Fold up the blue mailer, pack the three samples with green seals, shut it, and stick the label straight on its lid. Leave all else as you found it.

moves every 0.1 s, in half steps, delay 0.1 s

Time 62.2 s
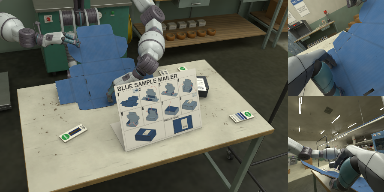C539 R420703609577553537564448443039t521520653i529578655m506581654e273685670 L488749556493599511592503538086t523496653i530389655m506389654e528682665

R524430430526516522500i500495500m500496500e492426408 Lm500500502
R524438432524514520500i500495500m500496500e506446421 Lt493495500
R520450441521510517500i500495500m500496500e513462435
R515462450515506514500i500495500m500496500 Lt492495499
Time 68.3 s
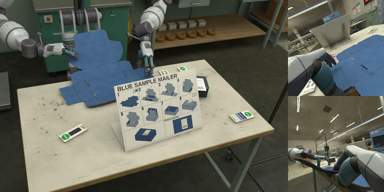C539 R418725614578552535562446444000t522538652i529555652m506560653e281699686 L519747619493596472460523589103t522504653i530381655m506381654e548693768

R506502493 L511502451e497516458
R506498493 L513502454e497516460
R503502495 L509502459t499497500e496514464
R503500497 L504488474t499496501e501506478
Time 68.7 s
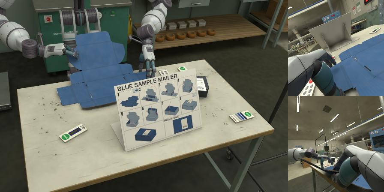C539 R419725613578552535562446444000t522538652i529555652m506560653e282700685 L522746609493596472460523589104t521505653i530381655m506381654e548696759

L500466492t499495501e508494494
L497466495503510503500t500496501e532468485
L499478479514526511500t500499500e557442456
L502490464521538517500t501501500
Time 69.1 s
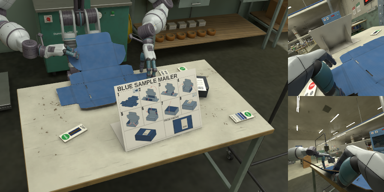C539 R419725612578552535562446444000t521538652i529555652m506560653e282700684 L522742606492596473462522590100t521501654i530381655m506381654e551694755

L505494458524542520500t500502500
L505492468517532516500
Lt500501500
hold
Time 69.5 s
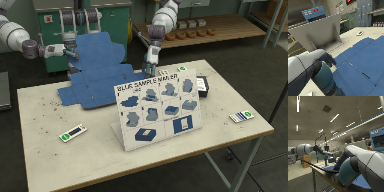C539 R420725612577552535562446444000t521538652i529555652m506560653e282700684 L522740599476597492486505599101t521503654i530381655m506381654e562681740

hold
hold
hold
hold
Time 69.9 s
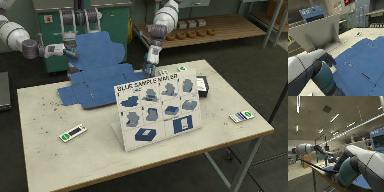C539 R419725613578552535562446444000t521538652i529555652m506560653e282700684 L521739600475597492487504599101t521503654i530381655m506381654e562681740

R500500498 L501500496
R500500498t504527490m500491496
hold
hold
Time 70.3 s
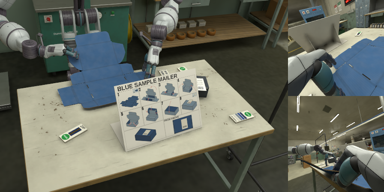C539 R420725612578552535562446444000t521538652i529555652m506560653e282700684 L522739599475597492487504599101t521503654i530381655m506381654e562681740

hold
Rt505526492i499486493m502492496 L499506504
R500500498t502513497i500493497m501496498 L502532527500492500500
R501496494502500502500t499500500i499500500m500500499 L503558550500484500500
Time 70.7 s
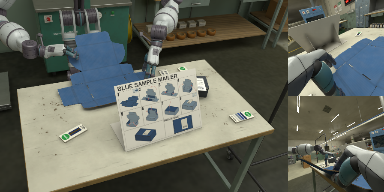C539 R420725612578552535562445444000t521538652i529555652m504560653e282700684 L522740599475597492487504599101t521503654i530381655m506381654e562681740

R499480485500506510500t500499500i500501500m500501500 L503562542
R498462475502510519500t500501499i499500500m500499500e448430439 L502546517500496500500
R509452453520510521500i500501500m500499500e455420402 L502528502
R522452431539510519500t501502499i500503500m500500499e488444391 L498528502
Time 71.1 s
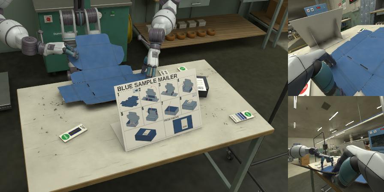C539 R420721609575557533564450441003t520535653i529554652m504562654e278694678 L522749606475596490480505598102t523504654i530381655m506380654e560683747

R533458417549510519500t501499499i500506500m500504499e520480402
R539462410550512522500t501498500i501518501m500510500e546508416 Lt497499500
R544470407550512524500i501521501m501512501e570534426 Lm499500502
R546482396553514527500t501500501i501517502m501510501e600558428 Lt496498499
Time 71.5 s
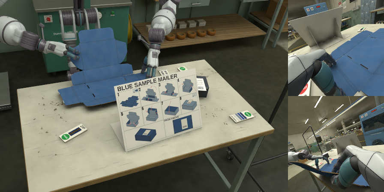C539 R425712595570554546564481426010t521531652i529559652m504565653e281689657 L522749606476597491479504598103t523504653i530381655m506381653e560683746

R550496386555518529500t501499501i500510502m501508501e617560426
R550510386551528528500e600530422 Lm499501502
R548522396540534530500t501498500i500505501m501506500e572500426 Lt496498500
R543546420530538531500 Lt495497501m499501502
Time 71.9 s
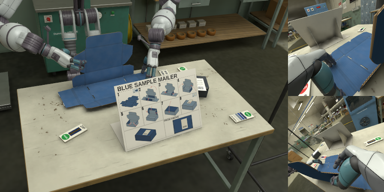C539 R435711573568546558553524419029t521528654i530577654m505577654e303699642 L522749606476597490479505598103t523504652i530381655m506381654e560684747

R541564446522538532500t501497499i500505500m500505500
R539580472518534531500t501497499i500504500m500504500
R537584492513530532500t501496499i500505500m500505500 Lt495497501
R532582505511526531500t500496499i500504500 Lt494497500
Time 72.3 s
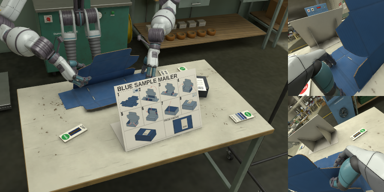C539 R443723560571550550524549416039t522523653i530582654m506583654e313699633 L522749606476597490479505598103t523504653i530381655m506381655e560684747

R524572512512522529500t500498500 Lt494496500
R517552508513514523500 Lt497497500m500501501
R510532500511506517500 Lt498493501i500504500m500502500
R507516497506502510500t500503500 Lt499489502i500507501m500504500
